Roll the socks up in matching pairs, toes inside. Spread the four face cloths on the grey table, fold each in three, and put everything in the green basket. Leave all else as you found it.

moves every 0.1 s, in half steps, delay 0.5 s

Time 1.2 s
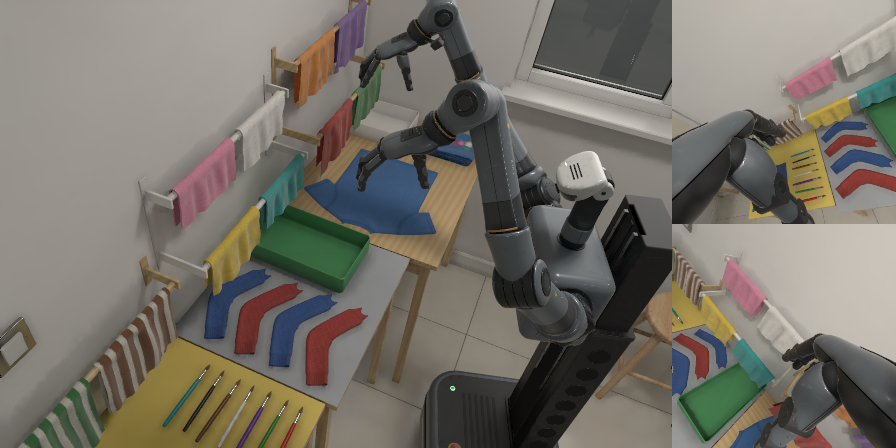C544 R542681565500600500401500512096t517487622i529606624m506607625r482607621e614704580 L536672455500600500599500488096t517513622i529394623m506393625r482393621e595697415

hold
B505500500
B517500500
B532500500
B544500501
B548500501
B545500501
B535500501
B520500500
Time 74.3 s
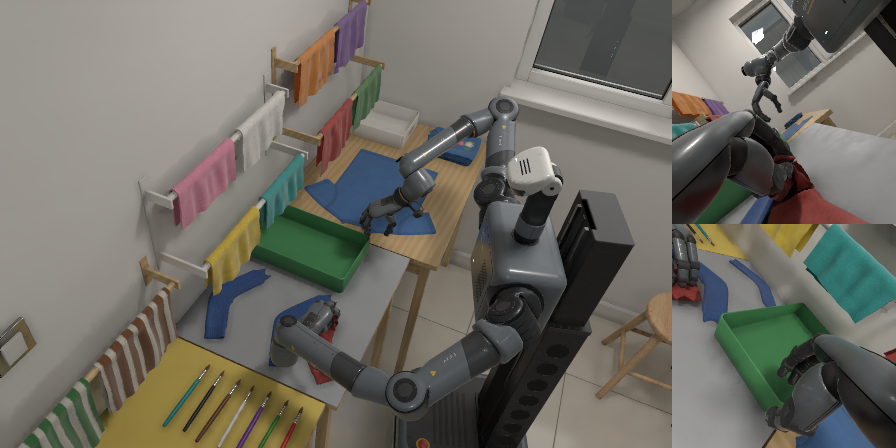C544 R550808560500600500400500507039t517519623i526575624m506575624r485575621e639729612 L514831489535574557461567437000t517455620i525440625m506440625r487447621e556787405

L495508491500498500500
L497504495
L499502498
hold
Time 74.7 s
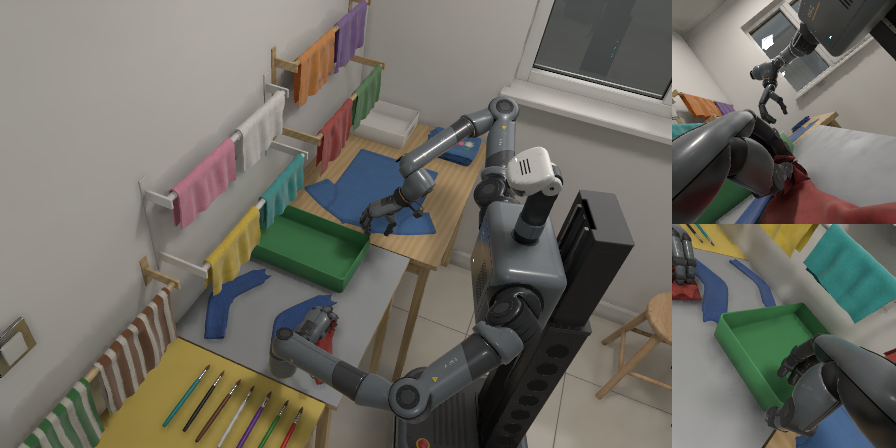C544 R550808560500600500400500507039t517519623i526575624m506575624r485575621e639729612 L513833486535572560463569438000t517455620i525440625m506440625r487447621e557790405

hold
L502500503490500506500t503481491i498519493m500510496
L505498504479500512500t502485494i499516494m500509496
L505498504476500514500t501491497i499513496m500507497
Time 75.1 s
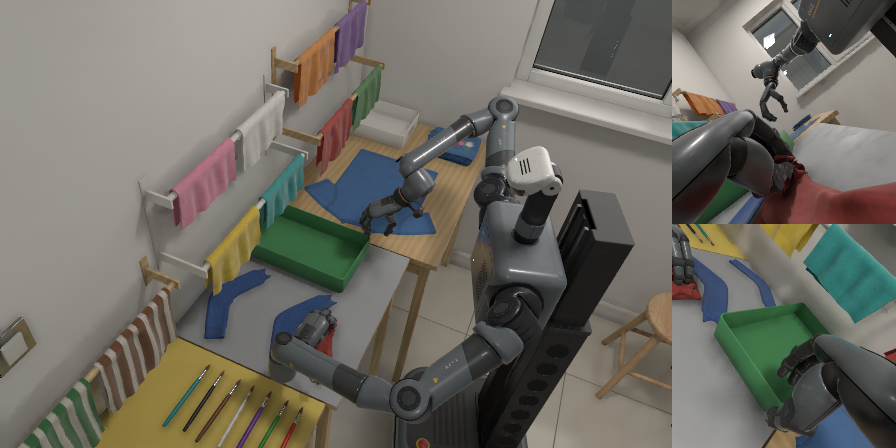C544 R550808560500600500400500507039t517519623i526575624m506575624r485575621e639729612 L512834485534572560464569437000t517455620i525440625m506440625r487447621e558791405

L503498505477500516500t501493498i499511496r500501500
L502500503477500516500t501496499i499509497m500505498r500499500
L502500503476500514500t500504502i500503499m500502499r500495500
L502500503476500514500t500510502i500498499m500499499r499492500e491468489
L504500502476500514500t500509502i500497500m500499500
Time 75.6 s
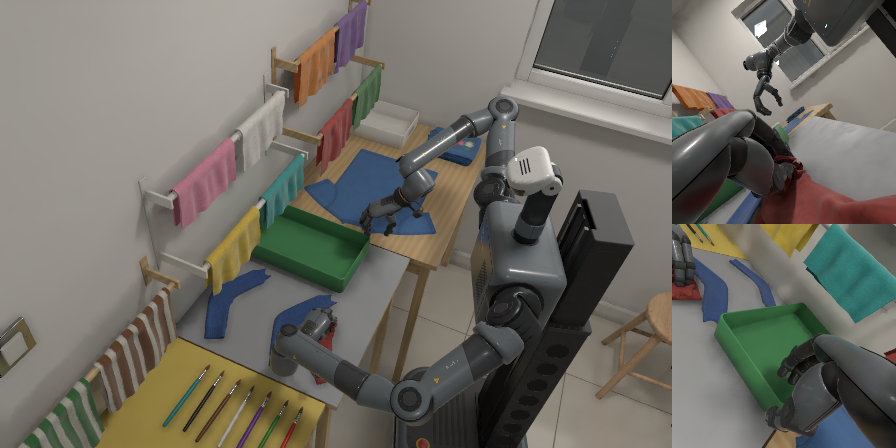C544 R550808560500600500400500507039t517519623i526575624m506575624r485575621e639729612 L513834486528583548458556428000t517456621i525441625m506440625r487447621e558788402

L503500501476500514500t499513501i501492500m500494500r499492500
L501500502476500514500t499508500i500497500m500497500r500497500
L500502500476498514500t500508500i501493500m500491500r499493500
L499502498476498514500t500501500i500498500m500497500r500498500
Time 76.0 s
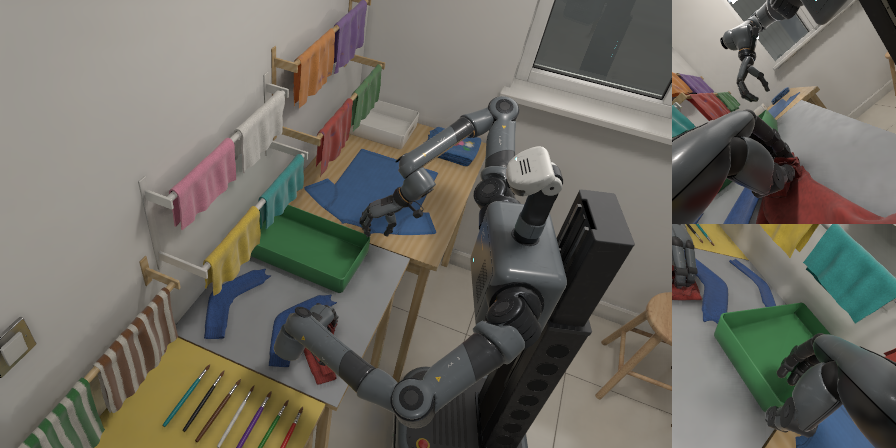C544 R550808560500600500400500507039t517519623i526575624m506575624r485575621e639729612 L513835486519592534454539420003t517461623i524442624m506441625r487443621e556782400

L498502497476498514500t500505500i501493500m500493500r499493500
L498504497476498514500t500502500i500497500m500497500r500497500
L499502498476498514500t500507500i501492500m500491500r499492500
L502502499476500514500m500492500
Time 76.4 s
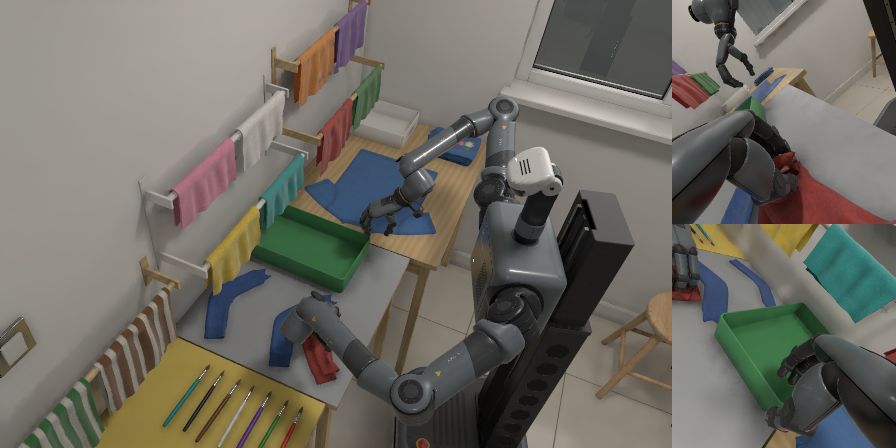C544 R550808560500600500400500507039t517519623i526575624m506575624r485575621e640729612 L513835486509598516451518415020t516472623i525436624m506436624r486436621e555776399

L502504499483500510500t500505500i501494500m500493500
L500504500490500506500
L500504500493500504500i500497500m500496501r500498500
L503504501492500502500
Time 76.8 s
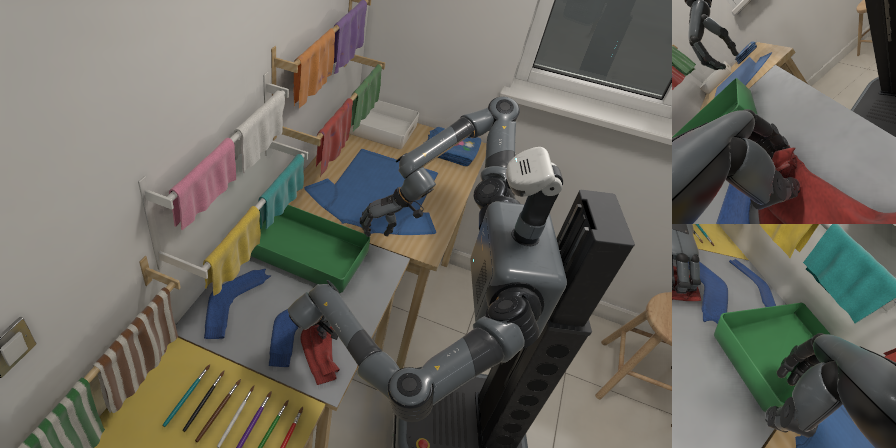C544 R550808560500600500400500507039t517519623i526575624m506575624r485575621e639729612 L512835484497600495452494413033t517477623i526429624m506427624r485429621e553772399

L503504501492500502500i500499501m500497502
L501504502493500504500t500501500i500499501m500497502r500498500
L501502502e496492505
L503500501501502497500
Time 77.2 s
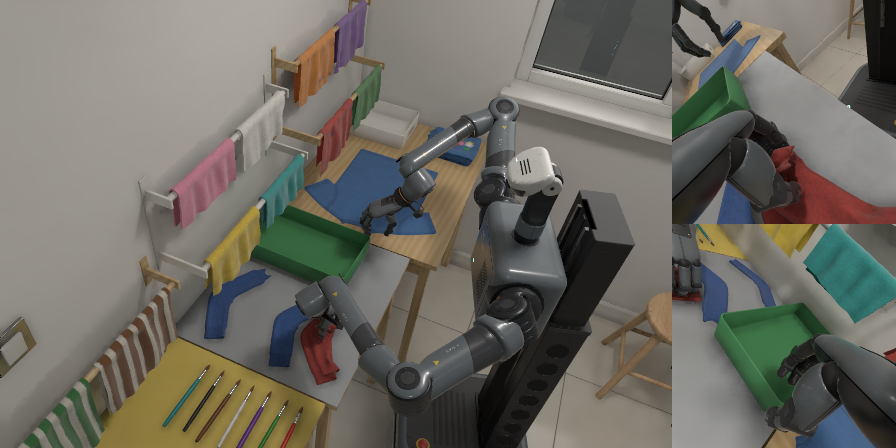C544 R550808560500600500400500507039t517519623i526575624m506575624r485575621e639729612 L512835484492599488452486413040t517481623i526425624m506424623r485426621e552769400

L503496501502502496500i500499500
L501492502502502496500t500501500i500499500m500497501
L501486502503500498500
L502480503503500498500t500501500
